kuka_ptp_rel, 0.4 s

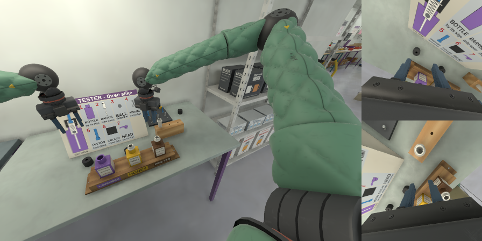R joints 125 38 -123 117 -69 70 107, 672 -122 182, 0 0 -100, -64 -77 0, 34. L joints 105 49 -97 111 -79 91 82, 719 205 212, 0 0 -100, 34 -94 0, 54. Torso joints 624. Base. Camera 143 -38 540, 73 -36 -58, -44 -90 0

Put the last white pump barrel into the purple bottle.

R: PTP_REL {A1 -1.53, A2 2.76, A3 -1.71, A4 -4.66, A5 -1.14, A6 0.80, A7 -6.77}
